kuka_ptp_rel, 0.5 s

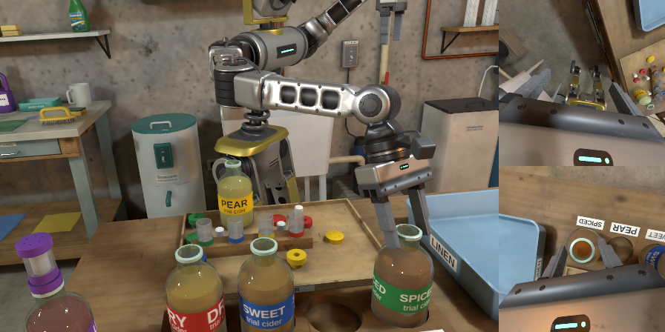R joints 86 52 -87 52 -103 67 29, 613 -500 189, 36 -18 -92, -44 -90 0, 58. L joints 136 33 -104 98 -51 97 -118, 383 127 427, 0 0 -100, 0 -100 0, 110. Torso joints 470. Base. Camera 717 -1050 529, -55 74 -38, 82 57 -5

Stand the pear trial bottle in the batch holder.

R: PTP_REL {A1 1.08, A2 0.72, A3 0.08, A4 1.33, A5 -0.13, A6 1.28, A7 0.39}
R: GRIP(64.2)
L: PTP_REL {A1 -0.01, A2 -0.11, A3 0.01, A4 -0.11, A5 0.01, A6 0.03, A7 0.00}
